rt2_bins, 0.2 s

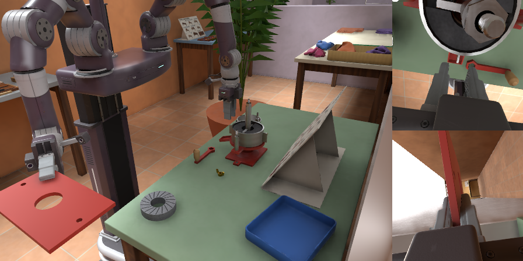R 296 -585 279, 79 -61 0, 0 -1 -100, 12. L 424 121 161, 0 0 -100, -13 -99 0, 26. Base. Camera 804 -874 622, -43 79 -44, 89 46 -4

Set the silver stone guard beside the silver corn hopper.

0 128 128 128 128 128 128 254 128 128 114 128 128 128 186 128 128 128
